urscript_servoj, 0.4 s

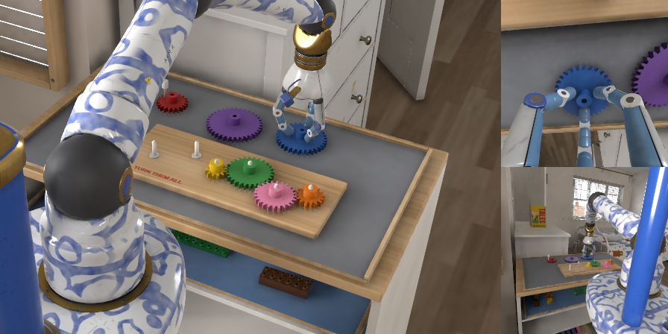R joints -9 61 -35 67 36 62 -84, 654 -89 37, 0 1 -100, 56 83 0, 31, tips 0 -24 146, 21 12 147, -20 12 147. Torso joints 506. Base. Camera -632 -518 963, 74 30 -61, 42 -91 5
servoj([-0.1623, 1.0724, -0.6128, 1.1679, 0.6196, 1.0743, -1.4616])
rq_move(199)
set_thumb([0.000, -0.024, 0.146])
set_index([0.021, 0.012, 0.147])
set_middle([-0.020, 0.012, 0.147])
set_torso([0.506])
set_base([0.000, 0.000, 0.0000])

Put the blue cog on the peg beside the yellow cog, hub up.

servoj([-0.1593, 1.0804, -0.6088, 1.1640, 0.6210, 1.0685, -1.4617])
rq_move(245)
set_thumb([0.000, -0.016, 0.146])
set_index([0.013, 0.007, 0.147])
set_middle([-0.013, 0.007, 0.147])
